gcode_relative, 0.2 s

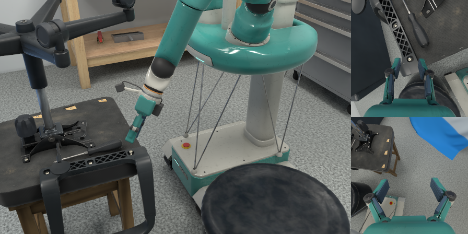R 458 -298 907, 65 12 -75, 19 -98 1, 96. L 571 330 654, 48 5 -87, -49 -82 -31, 44. Camera 794 1208 1284, -32 -78 -53, -92 39 -1

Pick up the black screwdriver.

T2 G91 G1 X-6.2 Y-9.1 Z1.9 A3.0 B-5.3 C1.6 S43.5
